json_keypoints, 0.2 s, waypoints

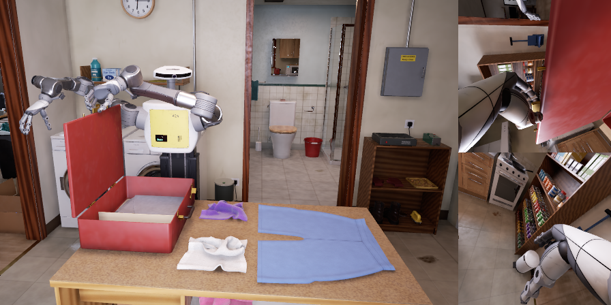R 378 -600 353, 0 0 -100, 87 -50 0, 104, tips 9 -10 133, 25 112 135, 7 113 135, -11 113 131. L 611 -184 498, 82 0 -58, 0 100 0, 15, tips 16 -35 134, 25 -67 135, 6 -67 135, -11 -67 131. Base. Camera 2042 488 729, -96 -8 -27, -9 100 1
{"right": {"points": [378.1, -600.3, 472.7, 324.4, -569.2, 352.8, 431.5, -631.1, 352.6], "thumb": [8.8, -10.0, 133.1], "index": [24.9, 112.2, 134.9], "middle": [6.5, 112.7, 135.3], "ring": [-11.4, 113.1, 131.3]}, "left": {"points": [512.9, -183.6, 567.9, 610.7, -166.1, 498.3, 610.8, -201.5, 498.4], "thumb": [16.0, -35.2, 134.3], "index": [24.9, -66.7, 135.3], "middle": [6.2, -66.9, 135.4], "ring": [-11.1, -67.0, 131.4]}, "base": [0.0, 0.0, 0.000]}

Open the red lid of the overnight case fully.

{"right": {"points": [378.1, -599.2, 473.1, 324.0, -569.4, 353.0, 432.0, -629.7, 353.1]}, "left": {"points": [511.5, -191.6, 569.7, 609.4, -173.9, 500.3, 609.4, -209.9, 500.4], "thumb": [16.4, -34.1, 134.5], "index": [24.9, -66.6, 135.3], "middle": [6.3, -66.8, 135.5], "ring": [-11.1, -67.8, 131.4]}, "base": [0.5, 0.5, 0.000]}
